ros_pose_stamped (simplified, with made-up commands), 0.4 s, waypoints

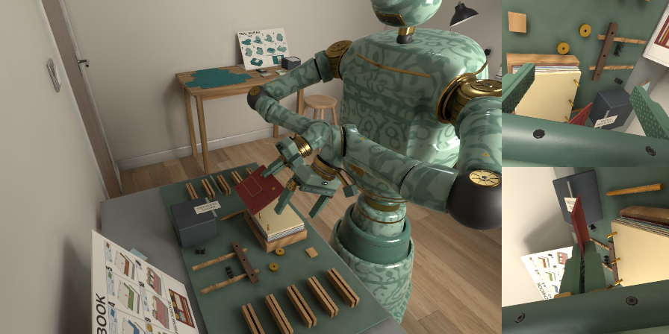R 440 -82 158, 88 0 -48, -48 0 -88, 2. L 456 122 175, 46 -8 -88, 88 1 47, 110. Base. Camera 799 627 699, -33 -77 -54, -91 41 -2
right_pose: {position: {x: 0.4395, y: -0.0819, z: 0.1579}, orientation: {x: -0.608, y: 0.607, z: -0.361, w: 0.362}}
right_gripper: {position: 0.0019}
left_pose: {position: {x: 0.4558, y: 0.1224, z: 0.1753}, orientation: {x: 0.689, y: 0.683, z: 0.142, w: 0.197}}
left_gripper: {position: 0.1098}
base: {forward: 0.0000, left: 0.0000, turn_left: 0.000}

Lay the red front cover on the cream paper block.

right_pose: {position: {x: 0.4106, y: -0.0387, z: 0.1127}, orientation: {x: -0.531, y: 0.529, z: -0.470, w: 0.466}}
right_gripper: {position: 0.0000}
left_pose: {position: {x: 0.4439, y: 0.1131, z: 0.2000}, orientation: {x: 0.707, y: 0.701, z: -0.027, w: 0.085}}
base: {forward: 0.0000, left: 0.0001, turn_left: 0.000}
